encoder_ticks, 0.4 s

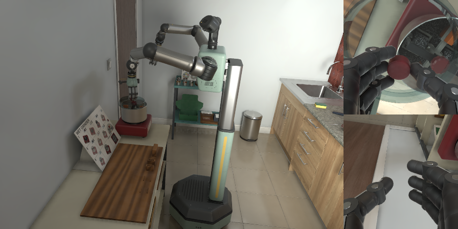R joints 140 62 -130 103 -76 17 22, 554 -394 466, 27 9 -96, -28 96 1, 19, tips 0 -19 145, 23 17 147, 0 18 147, -23 17 146. L joints 109 15 -117 82 -73 20 -84, 590 96 327, 0 3 -100, 50 -87 -3, 26, tips 0 20 145, 23 -15 145, 0 -23 148, -23 -15 146. Torso joints 875. Base. Camera 55 1762 1016, 13 -90 -43, -99 -16 5
3646,2753,573,3219,1189,2244,2300,19,0,-19,145,23,17,147,0,18,147,-23,17,146,3289,2214,721,2986,1222,2278,1095,26,0,20,145,23,-15,145,0,-23,148,-23,-15,146,875,0,0,2048

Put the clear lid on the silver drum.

3646,2753,574,3222,1189,2243,2303,19,0,-19,145,23,17,147,0,18,147,-23,17,146,3275,2042,688,2831,1253,2347,1126,11,0,11,142,23,-14,145,0,-11,144,-23,-14,145,876,0,0,2048
